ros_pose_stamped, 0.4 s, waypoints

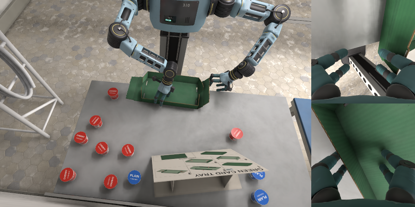R 467 -42 880, 20 -15 -97, -88 41 -24, 78, tips 18 -49 131, 19 46 131, -19 46 131, -19 -44 131. L 344 264 883, -2 -56 -83, -2 -83 56, 57, tips 19 37 119, 19 -36 119, -19 -36 119, -19 36 118. Base. Camera 1021 -24 1799, -49 -5 -87, -11 99 1
right_pose: {position: {x: 0.4674, y: -0.0416, z: 0.8796}, orientation: {x: -0.530, y: 0.838, z: -0.116, w: 0.046}}
right_gripper: {position: 0.0782}
right_thumb: {thumb_x: 0.0181, thumb_y: -0.0489, thumb_z: 0.1312}
right_index: {index_x: 0.0186, index_y: 0.0455, index_z: 0.1312}
right_middle: {middle_x: -0.0186, middle_y: 0.0458, middle_z: 0.1312}
right_ring: {ring_x: -0.0186, ring_y: -0.0443, ring_z: 0.1310}
left_pose: {position: {x: 0.3438, y: 0.2640, z: 0.8832}, orientation: {x: 0.956, y: -0.010, z: -0.008, w: 0.292}}
left_gripper: {position: 0.0566}
left_thumb: {thumb_x: 0.0186, thumb_y: 0.0365, thumb_z: 0.1193}
left_index: {index_x: 0.0186, index_y: -0.0363, index_z: 0.1185}
left_middle: {middle_x: -0.0186, middle_y: -0.0364, middle_z: 0.1186}
left_ring: {ring_x: -0.0186, ring_y: 0.0362, ring_z: 0.1185}
base: {forward: 0.0000, left: 0.0000, turn_left: 0.000}

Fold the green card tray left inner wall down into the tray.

right_pose: {position: {x: 0.4680, y: -0.0425, z: 0.8764}, orientation: {x: -0.529, y: 0.838, z: -0.124, w: 0.046}}
right_gripper: {position: 0.0769}
right_thumb: {thumb_x: 0.0183, thumb_y: -0.0466, thumb_z: 0.1319}
right_index: {index_x: 0.0186, index_y: 0.0455, index_z: 0.1311}
right_middle: {middle_x: -0.0186, middle_y: 0.0458, middle_z: 0.1319}
right_ring: {ring_x: -0.0186, ring_y: -0.0441, ring_z: 0.1309}
left_pose: {position: {x: 0.3901, y: 0.2132, z: 0.9181}, orientation: {x: 0.975, y: -0.011, z: -0.007, w: 0.222}}
left_gripper: {position: 0.0595}
left_thumb: {thumb_x: 0.0186, thumb_y: 0.0385, thumb_z: 0.1203}
left_index: {index_x: 0.0186, index_y: -0.0369, index_z: 0.1191}
left_middle: {middle_x: -0.0186, middle_y: -0.0369, middle_z: 0.1191}
left_ring: {ring_x: -0.0186, ring_y: 0.0368, ring_z: 0.1190}
base: {forward: -0.0001, left: 0.0000, turn_left: 0.000}
